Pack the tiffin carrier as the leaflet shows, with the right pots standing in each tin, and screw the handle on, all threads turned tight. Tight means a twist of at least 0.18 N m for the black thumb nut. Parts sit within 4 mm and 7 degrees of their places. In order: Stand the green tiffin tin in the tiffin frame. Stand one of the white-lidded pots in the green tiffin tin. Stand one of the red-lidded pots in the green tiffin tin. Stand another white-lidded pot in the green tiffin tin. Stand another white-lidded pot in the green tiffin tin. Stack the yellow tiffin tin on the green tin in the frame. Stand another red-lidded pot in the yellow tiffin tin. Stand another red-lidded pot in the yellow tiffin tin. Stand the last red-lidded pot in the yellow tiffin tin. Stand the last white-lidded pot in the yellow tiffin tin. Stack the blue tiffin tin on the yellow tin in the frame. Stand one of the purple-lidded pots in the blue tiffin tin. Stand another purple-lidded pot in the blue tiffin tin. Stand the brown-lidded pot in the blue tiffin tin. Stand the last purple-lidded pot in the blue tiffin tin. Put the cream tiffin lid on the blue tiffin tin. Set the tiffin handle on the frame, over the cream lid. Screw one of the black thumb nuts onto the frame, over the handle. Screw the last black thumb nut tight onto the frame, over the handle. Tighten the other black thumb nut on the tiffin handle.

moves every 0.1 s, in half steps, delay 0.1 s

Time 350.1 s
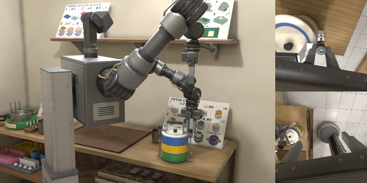C510 R558546584500600500480500402110e543473522 L573629660500600500579500439026e514533669

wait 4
L500502500
hold
hold
L500502500500500500510
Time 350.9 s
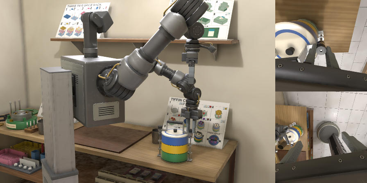C510 R558546584500600500480500402110e543473522 L573629660500600500573500432026e514532669

L500502500500500500507
hold
hold
L500500500500486500500
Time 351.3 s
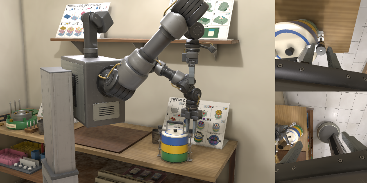C510 R558546584500600500480500402110e543473522 L573630660500600500573500432033e514533669

L500500500500446500500
L500500500500406500500
L500500500500386500500
L498500500500382500500
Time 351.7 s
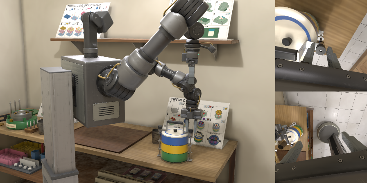C510 R558546584500600500480500402110e543473522 L573630660500600500595500470033e514535669

L499500502500384500500
L500500500500384500500e503532497
L500500500500384500500
L500500498500384500500
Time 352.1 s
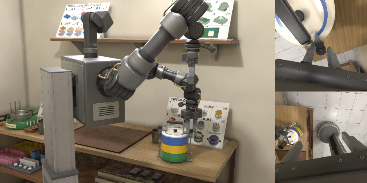C510 R558546584500600500480500402110e543473522 L573630660500600499586500551033e514541670

L498500500502384500500e501516496
L498500500500384500500e501506498
Re498500500 L500498500500382500500e500498498
L500500500500384500500e500500500
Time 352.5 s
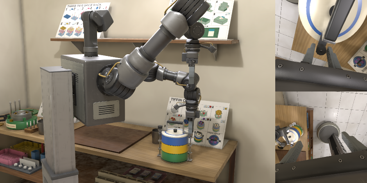C510 R558546584500600500480500402110e544472522 L573630660500600500521500598033e514544669

L500500500500386502500e499498496
L500496502500384500500
L498500500500382500500e500502502
L500500500500382500500e498496499
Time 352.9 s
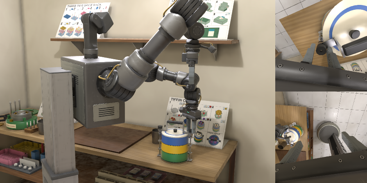C510 R558546584500600500480500402110e543474522 L573630660500600500443500582033e514544669

L500502500500384500500e501498498
L500502498500384500500e500502500
L500498500500384500500e500498502
L498500500500384500500e500500500
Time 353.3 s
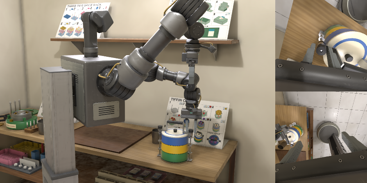C510 R558546584500600500480500402110e543473522 L573630660500600500401500513033e514544669

L500498502500382500500e500498500
L500498500500382500500e504498499
L498500499500384502500e501498496
L500498500500398500500
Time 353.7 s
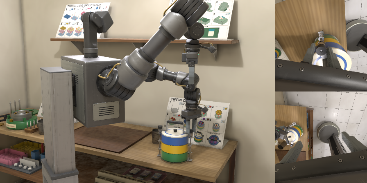C510 R558546584500600500480500402110e543473522 L573630660500600500423500436033e514544669

L498500500500438500500
L498500500500476500500
hold
L500500500500500500467
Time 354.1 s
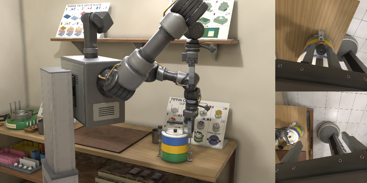C510 R558546584500600500480500402110e543473522 L573630660500600500453500412033e514544669

L500500500
hold
hold
hold
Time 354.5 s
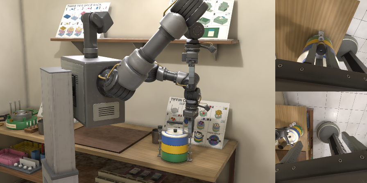C510 R558546584500600500480500402110e543473522 L573630660500600500453500412025e514544668

hold
L500500500500514500500
L500500500500556500500
L500500500500596500500
L500500500500616500500e498466509
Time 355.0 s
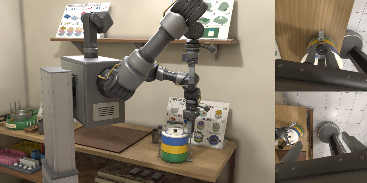C510 R558546584500600500480500402110e543473522 L573630660500600500432500426025e514544669

L500500500500616500500
L500500500500618500500e499488502
L500500500500618500500e500500502
L500500500500616500500e500502500
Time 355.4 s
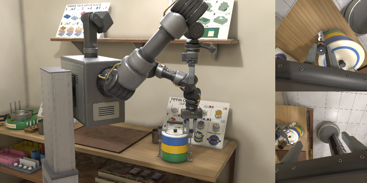C510 R558546584500600500480500402110e543473522 L573630660500600500400500501025e514539670

L500500500500618500500e502502500
L500500500500618500500
L500500500500610500500e498500499
L500500500500594500500
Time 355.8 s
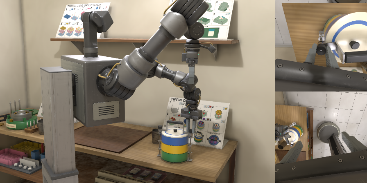C510 R558546584500600500480500402110e543473522 L573630660500600500433500574025e514538670

L500500500500574500500e498506499
L500500500500564500500
L500500500500562500500e500506498
L500500500500562500500
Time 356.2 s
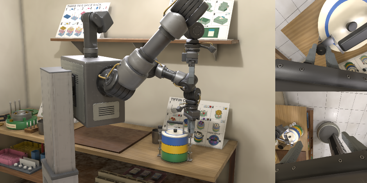C510 R558546584500600500480500402110e543473522 L573630660500600500474500597025e514539670

L500500500500562500500e500498500
L500500500500562500500e500500500
L500500500500564500500
L500500500500564500500e500502498
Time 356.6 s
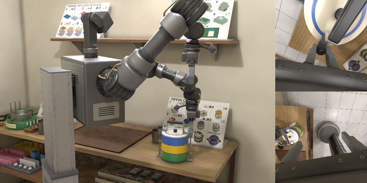C510 R558546584500600500480500402110e543473522 L573630660500600500523500597025e514539670

L500500500500564500500
L500500500500562500500e502502501
L500500500500558500500
L500500500500544500500
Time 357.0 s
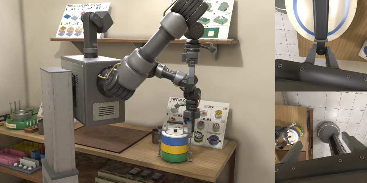C510 R558546584500600500480500402110e543473522 L573630660500600500562500578025e514539670

L500500500500530500500e500504498
L500500500500524500500
L500500500500522500500
L500500500500524500500
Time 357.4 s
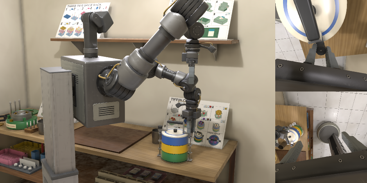C510 R558546584500600500480500402110e543473522 L573630660500600500577500563025e514539670

L500500500500496500500
hold
hold
hold
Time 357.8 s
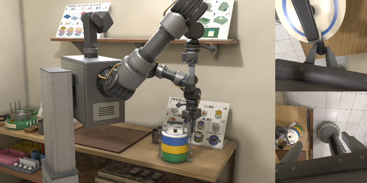C510 R558546584500600500480500402110e543473522 L573630660500600500577500563025e514539670

hold
L500500500500516500500
L500500500500530500500e502504500
L500500500500526500500
hold
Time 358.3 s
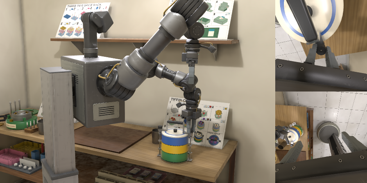C510 R558546584500600500480500402110e543473522 L573630660500600500581500559025e514539670

hold
L500500500500504500510
hold
hold
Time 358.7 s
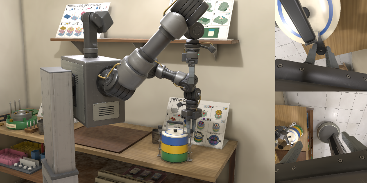C510 R558546584500600500480500402110e543473522 L573630660500600500585500553025e514539669

hold
L498496500
L498484500
L499466502500496500500
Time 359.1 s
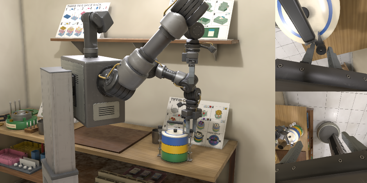C510 R558546584500600500480500402110e543473522 L573629660500600500586500552035e514539670

L496444501500476500500
L491426504500450500500
L482428509500422500500
L474436511500404500500e485458547
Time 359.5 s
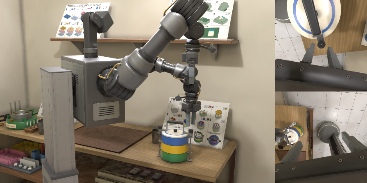C510 R558546584500600500480500402110e543473522 L572617660500600500571500570035e513532672

L461456518500394500500e479456559
L448470523500392500500e473458573
L440484525498390500500e468464578
L438490526498392500500e468472572
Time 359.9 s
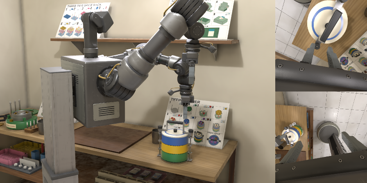C510 R558546584500600500480500402110e543473522 L564609664501600500505499600035e509523684

L436494526499392502500e467482568
L438494526500392502500e466482562
L438494526500390500500e467486558
L438494526500390500500e464482554
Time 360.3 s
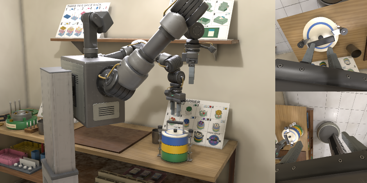C510 R558546584500600500480500402110e543473522 L551608669500600500435500576035e502519699

L436494526498390500500e463484552
L439498527499392502500e464486548
L442512525499392502500e468502547
L449530521500394502500
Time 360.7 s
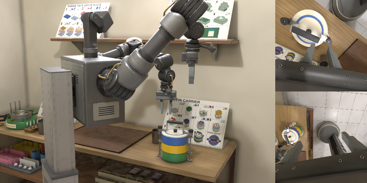C510 R558546584500600500480500402110e543473522 L538607675501600500400501509035e495515710

L464546513500396502500
L480552509500406500500
L491552504500436500500
L496546501500468500500
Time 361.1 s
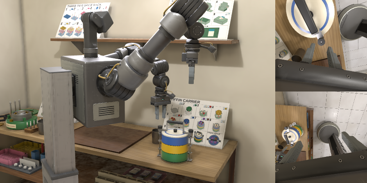C510 R558546584500600500480500402110e543473522 L532615677500600500414500448035e492523717

L500532498
L500516498
L500504500
hold
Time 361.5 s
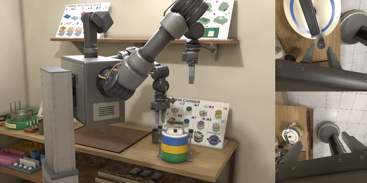C510 R558546584500600500480500402110e543473522 L532622677500600500423500437035e493529717

hold
hold
L500514500
L502528500
L500536500
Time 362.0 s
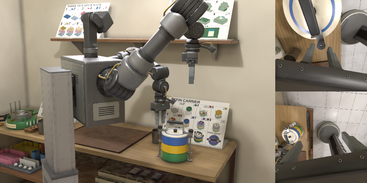C510 R558546584500600500480500402110e543473522 L532624677500600500422500437035e493530718

L500532500
L500522500
hold
hold
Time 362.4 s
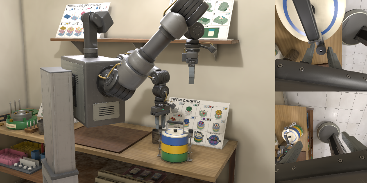C510 R558546584500600500480500402110e543473522 L532629677500600500422500437035e494534717

L500498500500500500465
hold
hold
hold
hold
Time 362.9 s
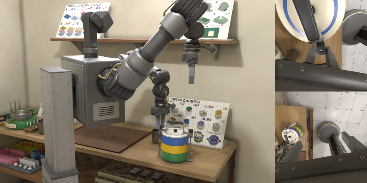C510 R558546584500600500480500402110e543473522 L532629677500600500422500437025e494535717

hold
L500500500500508500500e501494498
L500500500500546500500e502482493
L500500500500588500500
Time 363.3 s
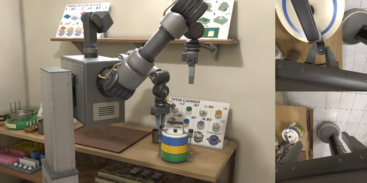C510 R558546584500600500480500402110e543473522 L532629677500600500419500441024e494534717

L500500500500612500500
L500500500500620500500
L500500500500618500500e505476488
L500500500500620500500
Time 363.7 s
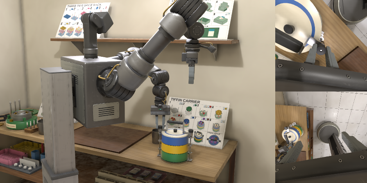C510 R558546584500600500480500402110e543473522 L532629677500600500401500514024e494530716

L500500500500620500500
L500500500500616500500
L502500500500596500500e505478486
L502500500500578500500
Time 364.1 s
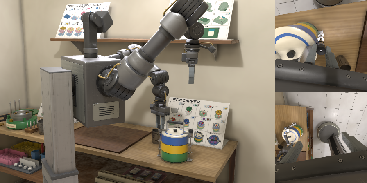C510 R558546584500600500480500402110e543473522 L532629677500600500442500582024e495526714

L502500500500568500500
L502500500500562500500
L502500500500548500500
L502500500500532500500
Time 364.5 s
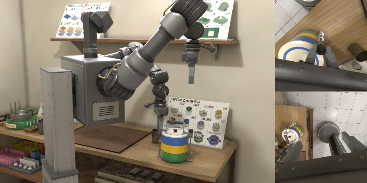C510 R558546584500600500480500402110e543473522 L532629677500600500480500598024e496523712

L502500500500524500500
L502500500500522500500
L502500500502522500500
L502500500502522500500
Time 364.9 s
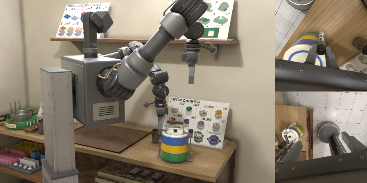C510 R558546584500600500480500402110e543473522 L532629677500600500501500600024e496522711

L502500500500522500500
L502500500500522500500e499502502
L502500500500522500500e498508507
L502500500500522500500
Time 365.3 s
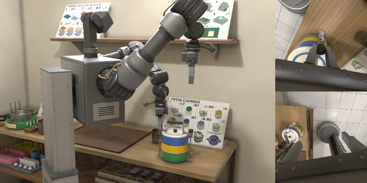C510 R558546584500600500480500402110e543473522 L532629678500600500516500599024e496522711

L502500500500522500500
L502500500500522500500
L502500500500522500500
L502500500500522500500
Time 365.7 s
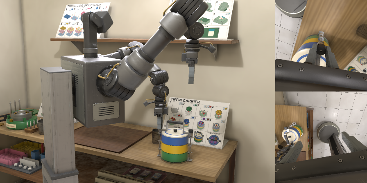C510 R558546584500600500480500402110e543473522 L532629678500600500531500595024e496522711

L502500500500522500500
L501500498500522500500
L501500498500522498500
L501500498500522498500
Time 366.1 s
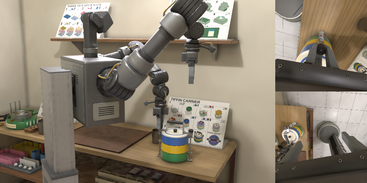C510 R558546584500600500480500402110e543473522 L532629678500600500544500590024e496521710

L501500498500522500500e500506502
L501500498500522500500
L501500498500524500500e498514509
L501500498500524500500
